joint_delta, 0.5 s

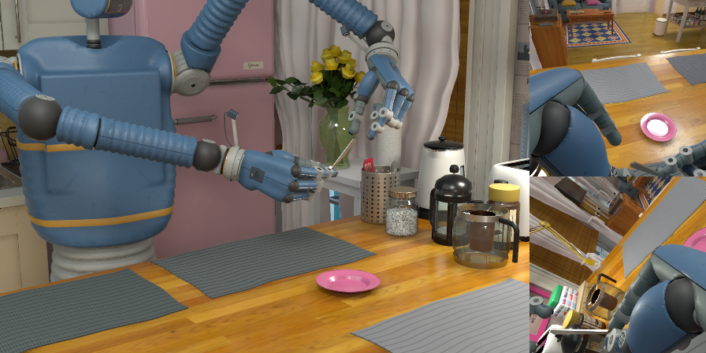R joints 84 -6 75 78 -3 26 12, 654 475 209, -10 99 -14, 97 6 -23, 0, tips 27 61 197, 31 87 200, 11 72 102, -18 68 90. L joints 145 13 -48 94 -105 61 114, 650 588 314, 7 -52 -85, -98 -22 5, 23, tips 27 -40 198, 28 -109 200, 11 -70 120, -18 -65 107. Torso joints 375. Camera 2398 -383 627, -91 36 -22, 37 93 -1

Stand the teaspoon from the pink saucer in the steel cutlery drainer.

R500500500500500500500501t501510497i502489496m500500500r500500500 L491481511538525473505483t500488499i501513500m500500498r500500499
